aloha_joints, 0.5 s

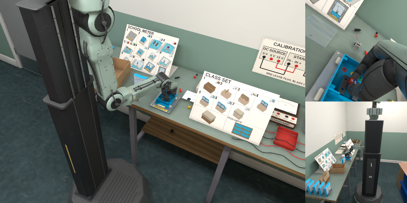R joints -66 -2 88 13 -51 -21, 221 456 841, -1 0 -100, 13 99 0, 3, tips 20 40 148, 22 69 150, 8 54 76, -13 52 68. Torso joints 823. Base. Camera 626 -711 1947, -29 67 -68, 91 42 2
[-1.152, -0.033, 1.539, 0.235, -0.895, -0.374, 0.03, 0.020, 0.040, 0.148, 0.022, 0.069, 0.150, 0.008, 0.054, 0.076, -0.013, 0.052, 0.068, 0.823, 0.000, 0.000, 0.000]

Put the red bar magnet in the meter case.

[-1.152, -0.036, 1.574, 0.230, -0.926, -0.365, 0.00, 0.022, 0.052, 0.144, 0.024, 0.059, 0.146, 0.008, 0.053, 0.077, -0.013, 0.052, 0.068, 0.823, 0.000, 0.000, 0.000]
